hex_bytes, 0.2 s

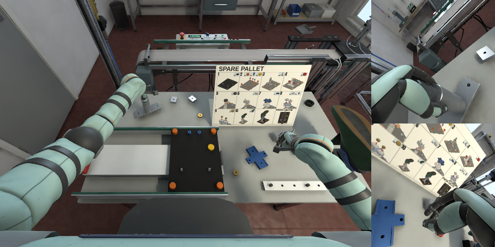R 378 599 294, 0 100 0, 34 0 94, 4, tips 13 31 104, 20 48 105, 5 47 106. L -204 610 568, 0 100 0, 19 0 -98, 31, tips 13 -16 104, 18 -60 105, 3 -60 105. Base. Head 0 54. Camera 717, 0 83 56, 100 0 0

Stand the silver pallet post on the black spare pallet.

800800800800800800F3780080080080080080080080080088190B67E7FD7FE845CCC8007ED7FA80180E7FA80780F7F2800800800800800
